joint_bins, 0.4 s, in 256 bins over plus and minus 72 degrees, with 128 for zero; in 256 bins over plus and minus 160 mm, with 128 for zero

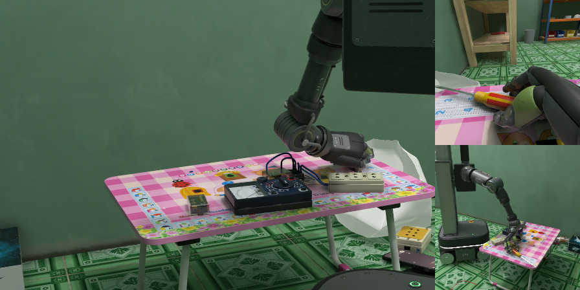R joints 82 50 22 67 72 70 31, 313 -566 315, 21 -70 -68, -91 -39 12, 40, tips 16 21 113, 26 77 114, 7 79 114, -12 46 63, -26 44 58. Torso joints 366. Camera -175 918 766, 47 -85 -26, -88 -47 -5

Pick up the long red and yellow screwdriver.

128 128 128 127 129 128 128 74 128 135 128 129 119 128 128 121 128 128 128 128 128 128 128 128
